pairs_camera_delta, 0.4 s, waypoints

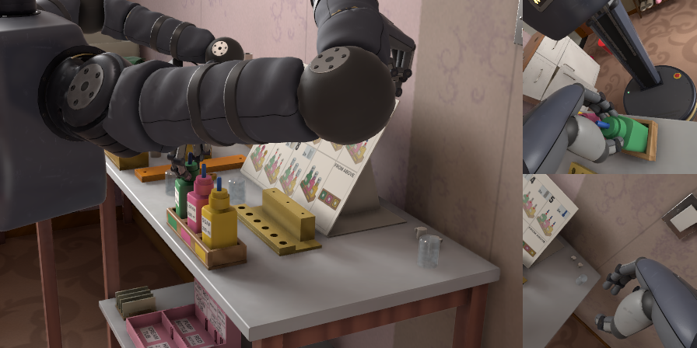R 163 -113 1120, -1 94 34, 79 -20 59, 38, tips 15 21 125, 24 73 125, 6 73 125, -10 40 66, -21 39 60. L -134 -10 1421, -1 94 33, 47 -29 84, 27, tips 15 -26 124, 24 -68 125, 6 -68 125, -10 -43 56, -22 -42 51. Base. Camera 1413, 1 -94 -34

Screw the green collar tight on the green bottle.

R: position x=+0 y=+0 z=-1 rotation rx=+0.0 ry=+0.0 rz=+0.0 grip=-1 thumb thumb_x=+0 thumb_y=+0 thumb_z=+0 index index_x=+0 index_y=-1 index_z=+0 middle middle_x=+0 middle_y=+0 middle_z=+0 ring ring_x=+0 ring_y=+1 ring_z=+0 little little_x=+0 little_y=+0 little_z=+0 | L: position x=+1 y=+1 z=-1 rotation rx=-0.5 ry=+48.3 rz=+17.1 grip=-15 thumb thumb_x=+0 thumb_y=-21 thumb_z=-6 index index_x=-1 index_y=+10 index_z=-3 middle middle_x=+1 middle_y=+11 middle_z=-4 ring ring_x=+0 ring_y=+0 ring_z=+0 little little_x=+1 little_y=+1 little_z=+1 | base forward=+0 left=+0 turn_left=+0.0
